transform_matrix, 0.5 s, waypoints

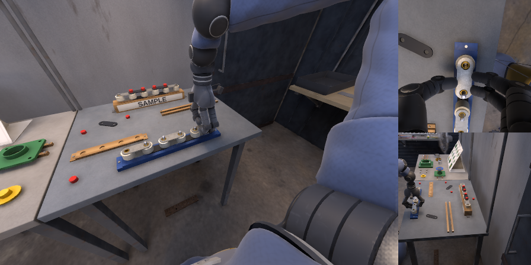R 510 -234 56, -1 1 -100, -100 -1 1, 24, tips 0 -25 158, 15 22 160, -15 22 160. Base. Camera 130 -42 384, 69 -33 -64, -43 -90 0
matrix: 0.014 -1.000 -0.015 0.510 -1.000 -0.014 0.013 -0.234 -0.013 0.015 -1.000 0.056; gripper: 0.024; thumb: 0.000 -0.025 0.158; index: 0.015 0.022 0.160; middle: -0.015 0.022 0.160
base: 0.000 0.000 0.000

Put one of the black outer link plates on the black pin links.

matrix: 0.014 -1.000 -0.015 0.511 -1.000 -0.014 0.014 -0.234 -0.014 0.015 -1.000 0.056; gripper: 0.034; thumb: 0.000 -0.029 0.158; index: 0.015 0.028 0.160; middle: -0.015 0.028 0.160
